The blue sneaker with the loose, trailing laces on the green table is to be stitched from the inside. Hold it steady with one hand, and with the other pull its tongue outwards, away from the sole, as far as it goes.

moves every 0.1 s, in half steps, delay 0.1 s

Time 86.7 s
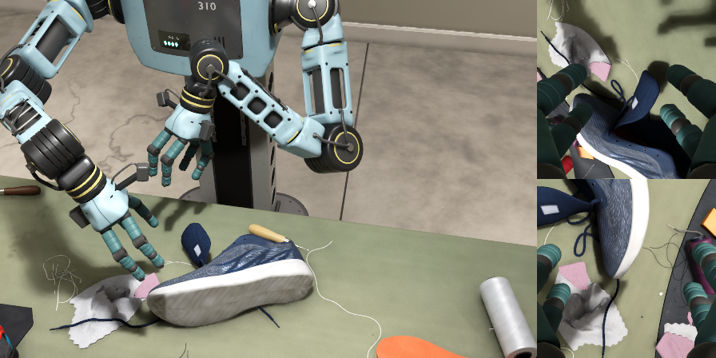C545 R446696411549587488524474406100t518442631i519558631m481558631r481442631e381667482 L452700459466589468559546566060t519538631i519462631m481462631r481538631e527703477

hold
hold
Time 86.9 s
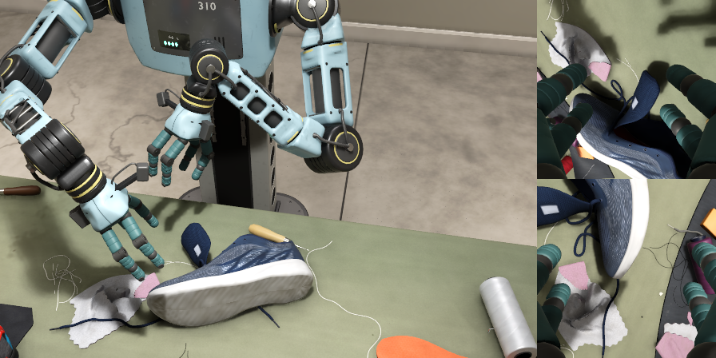C545 R446696412549586488524474406100t518442631i519558631m481558631r481442631e381667482 L452700459466589468559546566060t519538631i519462631m481462631r481538631e527703477

hold
hold
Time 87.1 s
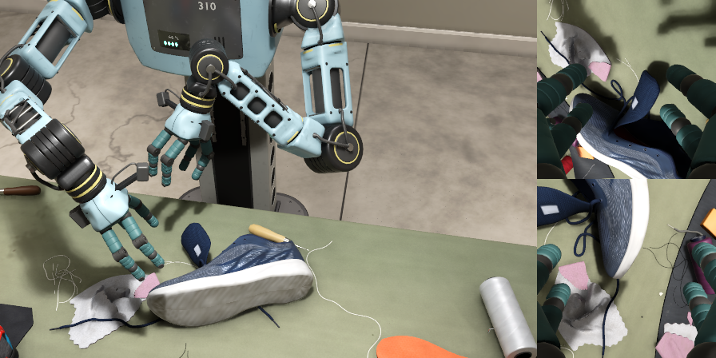C545 R446696412549586488524474406100t518442631i519558631m481558631r481442631e381667482 L452700459466589468559546566060t519538631i519462631m481462631r481538631e527703477

hold
hold
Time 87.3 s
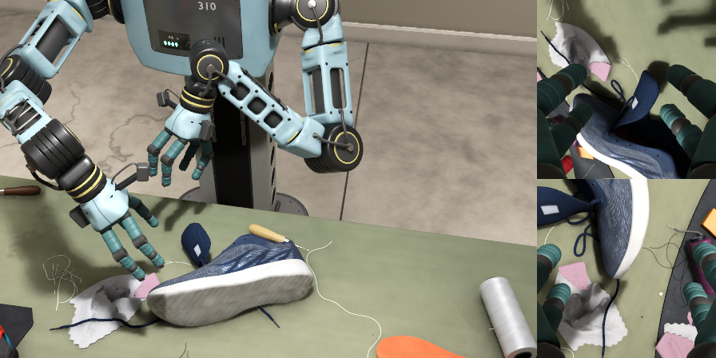C545 R446696412549586488524474406100t518442631i519558631m481558631r481442631e381667482 L452700459466589468559546566060t519538631i519462631m481462631r481538631e527703477

done
